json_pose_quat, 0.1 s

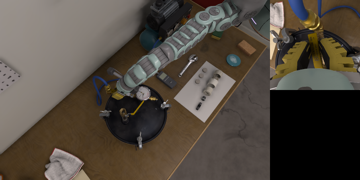R 783 232 372, 49 -2 -87, -34 -93 -17, 16. Camera 736 533 1112, -4 -38 -92, -99 11 0
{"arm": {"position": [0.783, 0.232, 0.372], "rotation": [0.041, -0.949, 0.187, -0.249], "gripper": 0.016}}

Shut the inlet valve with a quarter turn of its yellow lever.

{"arm": {"position": [0.779, 0.222, 0.375], "rotation": [0.066, -0.941, 0.258, -0.208], "gripper": 0.013}}
